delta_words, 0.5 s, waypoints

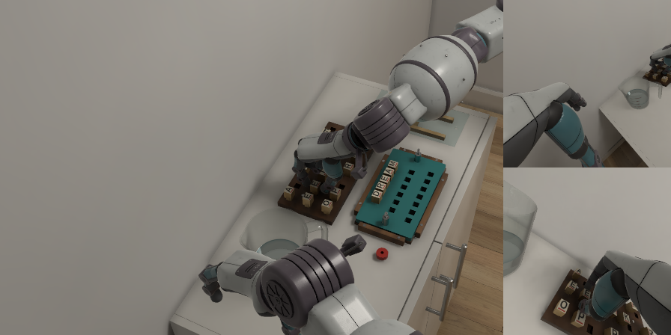R 30 1197 984, -7 100 3, -88 -7 48, 10, tips 21 36 153, 24 80 155, 9 54 93. L -77 935 527, -1 100 -1, 76 0 -65, 119, tips 22 14 152, 30 -130 154, 6 -130 154. Camera 1242, -7 75 65, 100 9 0

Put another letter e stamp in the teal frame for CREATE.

R up 11 close 9t501507499i501492499m500500499 L right 0
